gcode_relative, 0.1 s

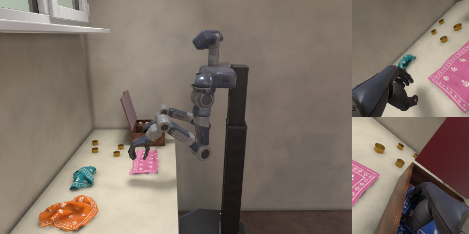R 465 -166 839, 0 0 -100, 100 1 0, 45, tips 15 17 124, 21 77 125, 4 77 125, -13 77 122, -27 80 109. L 396 324 932, 9 0 -100, -100 2 -9, 35, tips 15 -22 124, 21 -71 125, 4 -72 125, -12 -72 122, -28 -74 109. Base. Camera 42 1574 1542, 12 -95 -29, -99 -13 0

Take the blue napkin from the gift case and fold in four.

T1 G91 G1 X0.1 Y-0.6 Z-2.5 A0.0 B0.0 C0.0 S45.7
T2 G91 G1 X0.0 Y0.0 Z0.0 A0.0 B0.0 C0.0 S34.1
